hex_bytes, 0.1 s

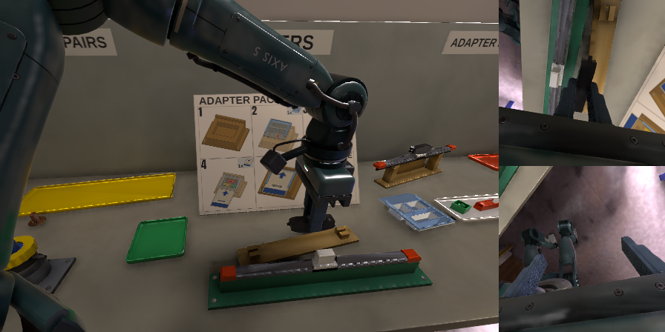R 382 124 19, 0 100 0, 91 0 -41, 110. L 112 271 292, 1 100 1, -11 -1 99, 17. Base. Head 24 29. Camera 384, 0 49 87, 100 0 0

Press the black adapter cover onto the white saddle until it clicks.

8008008008008008000007E47B080B800800800ECF800800800800800
